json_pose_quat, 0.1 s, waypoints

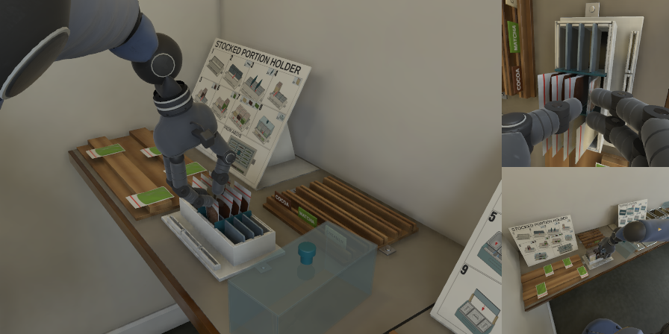R 662 -148 100, 30 2 -95, -95 -5 -30, 6, tips 0 -16 176, 15 15 177, -15 12 178. Base. Camera 343 -853 518, 45 78 -44, 86 -50 -1
{"arm": {"position": [0.662, -0.148, 0.100], "rotation": [0.113, -0.717, 0.680, -0.101], "gripper": 0.006, "thumb": [0.000, -0.016, 0.176], "index": [0.015, 0.015, 0.177], "middle": [-0.015, 0.012, 0.178]}, "base": [0.000, 0.000, 0.000]}

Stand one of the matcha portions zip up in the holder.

{"arm": {"position": [0.674, -0.149, 0.105], "rotation": [0.152, -0.710, 0.674, -0.136], "gripper": 0.011, "thumb": [0.000, -0.018, 0.177], "index": [0.015, 0.016, 0.177], "middle": [-0.015, 0.015, 0.178]}}
